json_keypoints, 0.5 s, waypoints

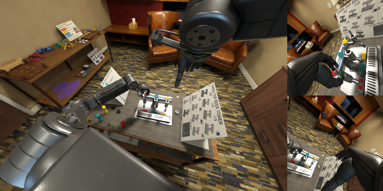R 408 57 569, 0 0 -100, 100 0 0, 81, tips 13 -10 103, 18 89 104, 3 90 105, -11 90 102, -24 88 86. L 516 254 235, -1 0 -100, -92 39 0, 29, tips 12 -18 105, 20 -60 105, 5 -60 105, -8 -34 56, -18 -33 50. Base. Camera 120 40 774, 56 32 -77, 49 -87 0
{"right": {"points": [407.9, 56.8, 689.3, 357.3, 56.6, 569.4, 457.9, 56.6, 569.1], "thumb": [12.5, -10.4, 103.3], "index": [17.8, 89.0, 104.3], "middle": [3.3, 89.6, 105.3], "ring": [-10.5, 89.9, 102.2], "little": [-23.6, 87.9, 85.8]}, "left": {"points": [516.8, 254.5, 355.3, 493.4, 263.8, 235.4, 538.9, 244.7, 235.2], "thumb": [12.2, -18.4, 104.8], "index": [19.6, -60.4, 105.4], "middle": [4.9, -60.1, 105.3], "ring": [-8.4, -34.1, 55.7], "little": [-18.1, -32.9, 50.1]}, "base": [0.0, 0.0, 0.000]}

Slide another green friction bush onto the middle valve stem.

{"right": {"points": [407.8, 56.8, 689.3, 357.2, 56.7, 569.4, 457.8, 56.7, 569.1]}, "left": {"points": [507.6, 257.0, 400.1, 482.1, 269.2, 280.1, 532.7, 244.7, 280.1], "thumb": [12.2, -14.4, 104.8], "index": [19.6, -63.5, 105.4], "middle": [4.9, -64.1, 105.3], "little": [-17.8, -32.9, 50.3]}, "base": [0.0, 0.1, 0.000]}
